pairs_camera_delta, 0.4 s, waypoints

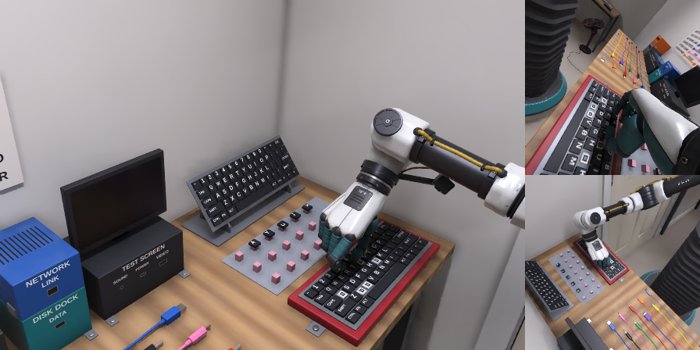R 141 153 808, -11 89 43, -69 24 -68, 13, tips 17 27 107, 17 67 108, 6 44 74, -9 40 66, -22 39 60. Base. Camera 1360, 5 -87 -49

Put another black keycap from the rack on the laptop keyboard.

position x=-50 y=-20 z=+19 rotation rx=-0.5 ry=+25.2 rz=+13.0 grip=-1 thumb thumb_x=+1 thumb_y=+0 thumb_z=+0 index index_x=+0 index_y=+0 index_z=+0 middle middle_x=+0 middle_y=+0 middle_z=+0 ring ring_x=+0 ring_y=+1 ring_z=+0 little little_x=+0 little_y=+0 little_z=+0 | base forward=+0 left=+0 turn_left=+0.0
